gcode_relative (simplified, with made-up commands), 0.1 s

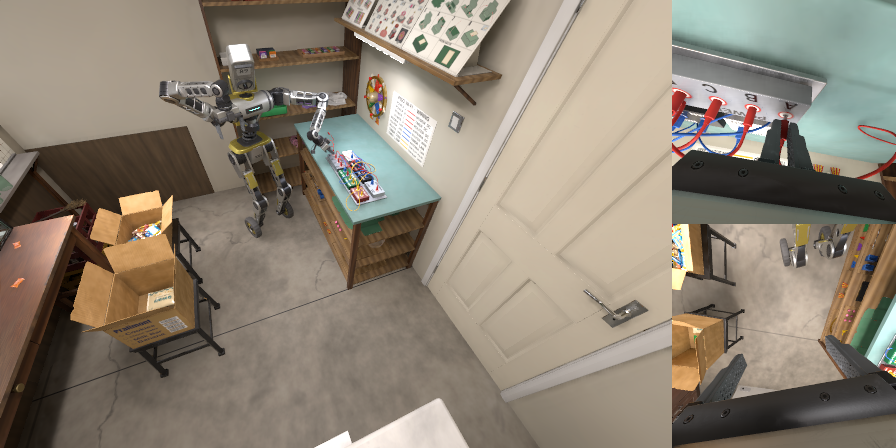R 370 -283 1219, 0 0 -100, 0 100 0, 110. L 441 357 870, 26 62 -74, -92 39 1, 11. Base. Camera 1604 -788 1882, -47 49 -73, 70 71 2

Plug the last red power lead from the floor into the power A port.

T2 G91 G1 X0.1 Y0.1 Z-1.3 A0.0 B0.0 C0.0 S0.0
